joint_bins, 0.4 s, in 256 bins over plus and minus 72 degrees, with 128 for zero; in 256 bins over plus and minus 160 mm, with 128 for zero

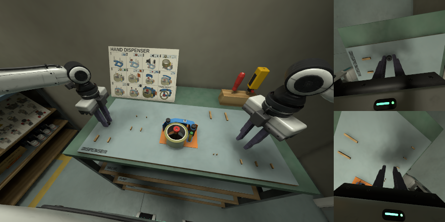R joints 94 58 -89 118 95 -93 125, 394 -246 93, -1 0 -100, -91 -42 0, 27. L joints 105 62 -114 99 95 -78 125, 459 351 32, -1 0 -100, 100 -1 -1, 24. Torso joints 344. Base. Head 8 45. Camera 150 11 465, 70 9 -71, 13 -99 0

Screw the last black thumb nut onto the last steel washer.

128 128 128 128 128 128 128 53 129 128 129 128 129 126 128 17 128 128 128 128 128 128
